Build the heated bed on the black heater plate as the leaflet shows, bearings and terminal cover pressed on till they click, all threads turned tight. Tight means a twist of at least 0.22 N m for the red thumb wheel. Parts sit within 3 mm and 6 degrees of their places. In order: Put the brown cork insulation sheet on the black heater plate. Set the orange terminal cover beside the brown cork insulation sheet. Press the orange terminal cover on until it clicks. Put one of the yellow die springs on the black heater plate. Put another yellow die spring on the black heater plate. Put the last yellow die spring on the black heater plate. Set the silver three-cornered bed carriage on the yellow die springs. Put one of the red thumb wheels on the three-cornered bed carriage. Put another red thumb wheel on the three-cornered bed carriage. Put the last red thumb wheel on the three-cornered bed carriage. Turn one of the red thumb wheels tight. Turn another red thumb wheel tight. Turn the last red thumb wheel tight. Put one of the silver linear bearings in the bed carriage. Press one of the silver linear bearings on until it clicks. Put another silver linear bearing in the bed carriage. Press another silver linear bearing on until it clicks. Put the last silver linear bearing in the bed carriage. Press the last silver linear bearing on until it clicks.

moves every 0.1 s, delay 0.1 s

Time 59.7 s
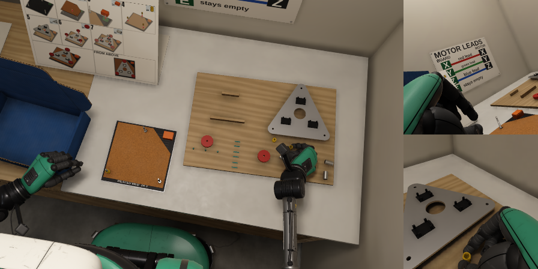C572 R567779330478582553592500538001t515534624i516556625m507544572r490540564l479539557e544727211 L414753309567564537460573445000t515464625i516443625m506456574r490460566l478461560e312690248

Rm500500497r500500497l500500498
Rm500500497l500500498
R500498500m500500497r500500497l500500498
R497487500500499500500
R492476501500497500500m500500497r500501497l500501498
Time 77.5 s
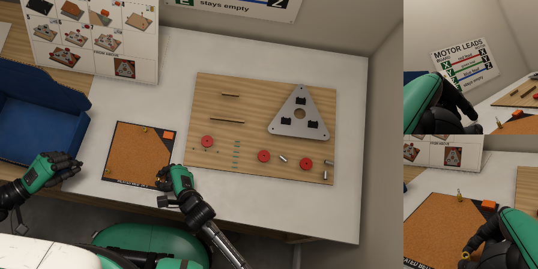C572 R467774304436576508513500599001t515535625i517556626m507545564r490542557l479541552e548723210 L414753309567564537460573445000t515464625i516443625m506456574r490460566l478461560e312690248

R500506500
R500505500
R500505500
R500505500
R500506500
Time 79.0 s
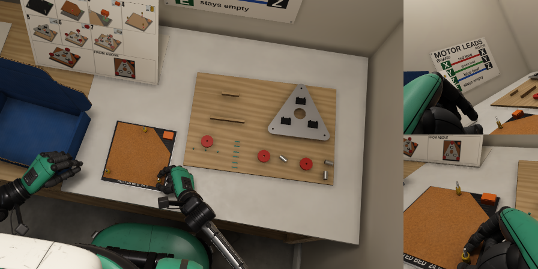C572 R467779304436576508513500599009t515530625i516562626m507545565r490542558l478541553e546725210 L414753309567564537460573445000t515464625i516443625m506456574r490460566l478461560e312690248

Rt500501500r500500504
R500500500m500499504r500499503l500500502
Ri500499500r500500502l500500502
Rm499499504r500500502
Rm499500502r500500502l500500502
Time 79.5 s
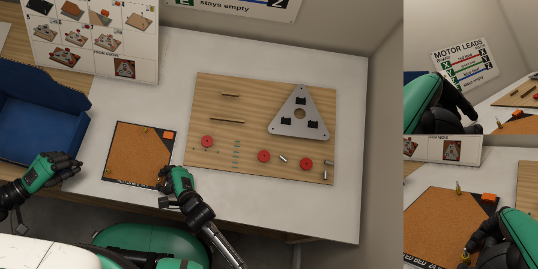C572 R467779304436576508513500599009t515530624i515564625m507543572r490540564l478540558e546725210 L414753309567564537460573445000t515464625i516443625m506456574r490460566l478461560e312690248

Rm500501502r500500502
R502497500m500501501
R508488499
R518478502500500499500t500495500i500505500
R530470509499500497500t500490500i500510500
R537471514498499494500t500485500i500515500
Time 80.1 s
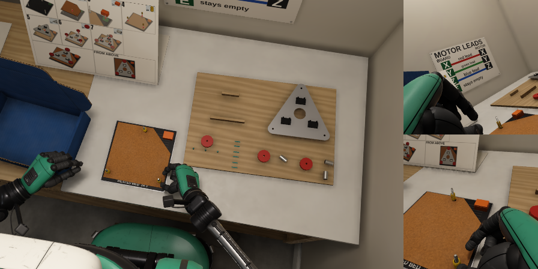C572 R473773304437577508513500599013t515527624i516566625m506544574r490540566l478540559e550721210 L414753309567564537460573445000t515464625i516443625m506456574r490460566l478461560e312690248

R538481516498499493500t500483500i499517500
R537491517498500493500t500483500i499516500
R540496518498500494500
R544498518498500493500i500505500
R546499519499500493500
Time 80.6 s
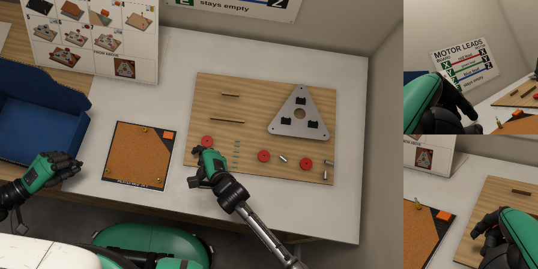C572 R494766313447585505512502599046t515505625i515588625m506544574r490540566l478540559e561702218 L414753309567564537460573445000t515464625i516443625m506456574r490460566l478461560e312690248

R546499520499500493500
R547499520498500493500
R547499520498500493500
R546499519498500493500
R546499519498500493500
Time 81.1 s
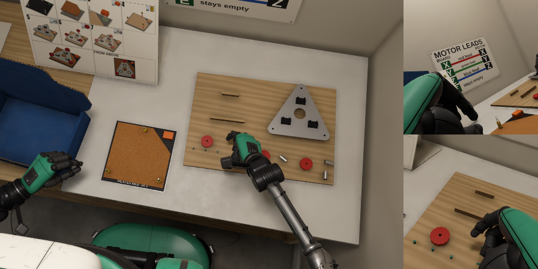C572 R519767323458591502512504599048t515504625i515589625m506544574r490540566l478540559e564694223 L414753309567564537460573445000t515464625i516443625m506456574r490460566l478461560e312690248

R546499519498500493500
R546500519498500493500
R546500519499500493500
R545500519499500493500
R545500519498500493500
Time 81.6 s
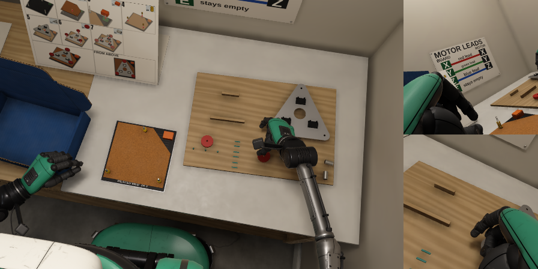C572 R544767334470595498512506599048t515504625i515589625m506544574r490540566l478540559e563699228 L414753309567564537460573445000t515464625i516443625m506456574r490460566l478461560e312690248

R544500519498500493500
R540500517498500492500
R538503516498500492500
R539507517499500493500
R534509515499500495500
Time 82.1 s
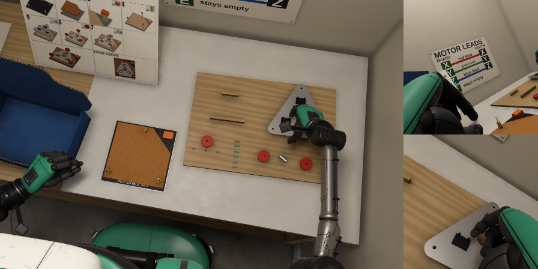C572 R567768343481598494513508599048t515504625i515589625m506544574r490540566l478540559e558706239 L414753309567564537460573445000t515464625i516443625m506456574r490460566l478461560e312690248

R519506508
R506502502500500498500
hold
hold
hold
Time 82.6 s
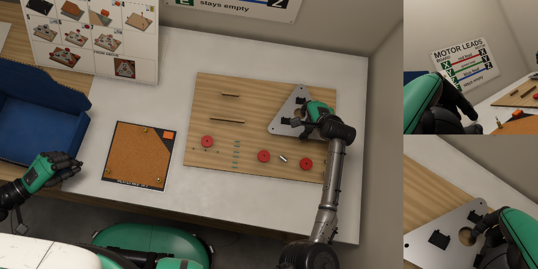C572 R574770346485599494513508599048t515504625i515589625m506544574r490540566l478540559e555709246 L414753309567564537460573445000t515464625i516443625m506456574r490460566l478461560e312690248

R499507500
R499514500
R500516500
R501513500
R500511500
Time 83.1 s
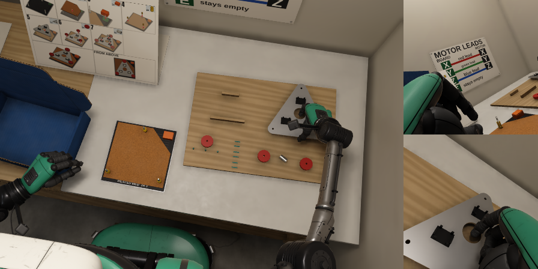C572 R574775346485599494513508599048t515504625i515589625m506544574r490540566l478540559e554710247 L414753309567564537460573445000t515464625i516443625m506456574r490460566l478461560e312690248

R499510500
R500507500
R500504500
R500502500
hold
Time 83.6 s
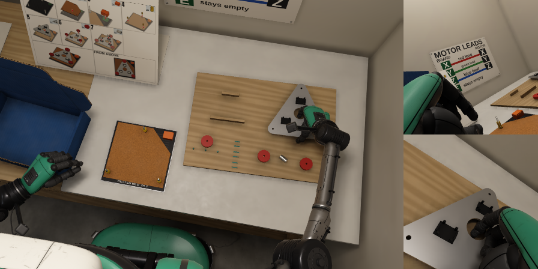C572 R574779346485599494513508599048t515504625i515589625m506544574r490540566l478540559e553712248 L414753309567564537460573445000t515464625i516443625m506456574r490460566l478461560e312690248

hold
Rt500502500i500498500
Rt500504500i500495500
Rt500504500
Rt500504500i500495500
Rt500504500i500495500
Ri500495500
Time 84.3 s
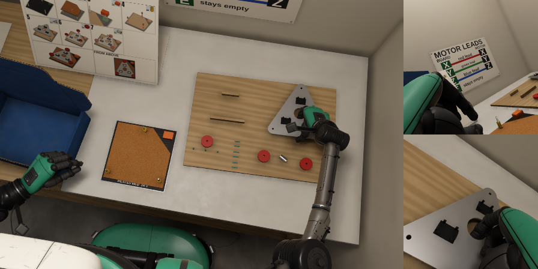C572 R574779346485599494513508599041t515508625i515584625m506544574r490540566l478540559e553712248 L414753309567564537460573445000t515464625i516443625m506456574r490460566l478461560e312690248

Rt500503500i500495500
Rt500499500i500495500
Rt500502500i500497500
Rt500507500i501494500m500500498r500500498l501500499
Rt500512499i501491499m500500497r500500497l501500497
Rm500500497
Rt501512499i501489498m500500497r500500497
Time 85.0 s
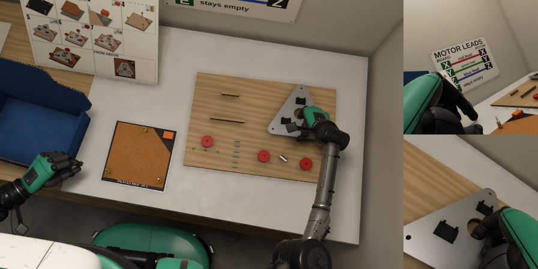C572 R574779346485599494513508599036t515510625i515578626m506544572r490540564l479540558e553712248 L414753309567564537460573445000t515464625i516443625m506456574r490460566l478461560e312690248

Rm500500497r500500497l501501498
Rm500500497l501501498
Ri501490499m500500497r500500497l500501498
hold
R500498500m500500497r500501497l500500498
R500497500
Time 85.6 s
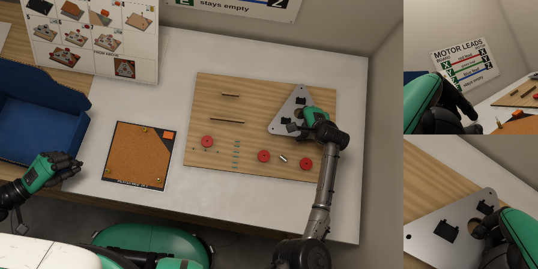C572 R574780346485599494513508599035t515511624i515578625m506544567r490540560l479541554e553712248 L414753309567564537460573445000t515464625i516443625m506456574r490460566l478461560e312690248

Rm500500497r500501498l500501498
hold
hold
R499496500m500501499r500501499l500500499
R499492500
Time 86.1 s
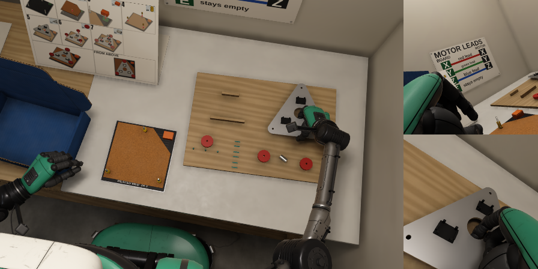C572 R574779346485599494513508599035t515511624i515578625m506544563r490541557l478542552e553712248 L414753309567564537460573445000t515464625i516443625m506456574r490460566l478461560e312690248

R499486500
R495480498r499502499
R481476495e512487482
R465479490
R459486488500501500500
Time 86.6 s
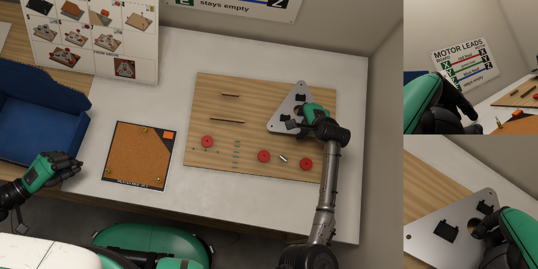C572 R570772346485599494513508599036t515511624i515578625m506545563r490543556l478542551e556709244 L414753309567564537460573445000t515464625i516443625m506456574r490460566l478461560e312690248

R459494488
R457498489
R455499488
R454499488
R453499487500501501500
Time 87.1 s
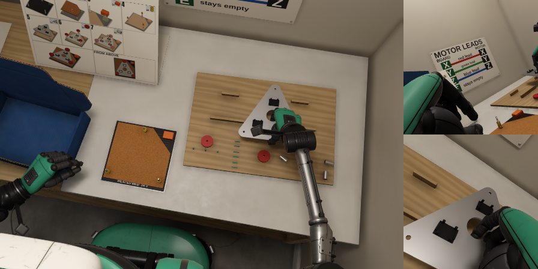C572 R548768339486599494514508599036t515511624i515578625m506545563r489543556l478542551e560704235 L414753309567564537460573445000t515464625i516443625m506456574r490460566l478461560e312690248

R452499487
R453499487
R453499487
R453499487
R452500487
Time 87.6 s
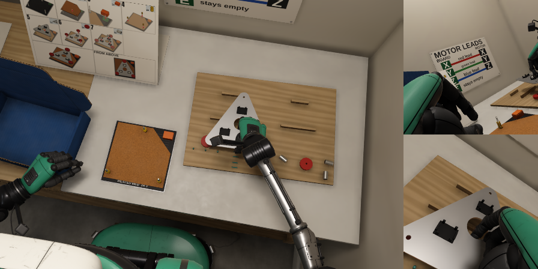C572 R523768332485599495515508599036t515511624i515578625m506545563r489543556l478542551e559707233 L414753309567564537460573445000t515464625i516443625m506456574r490460566l478461560e312690248

R452499487500501500500
R452499487
R453499487
R453500487
R453500487
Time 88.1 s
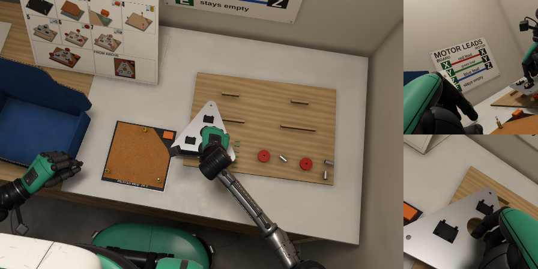C572 R498768325485599495516508598036t515511624i515578625m506545563r489543556l478542551e553717235 L414753309567564537460573445000t515464625i516443625m506456574r490460566l478461560e312690248

R452499487e479522513
R452499487500501500500e477522514
R453499487
R453499487
R457499488
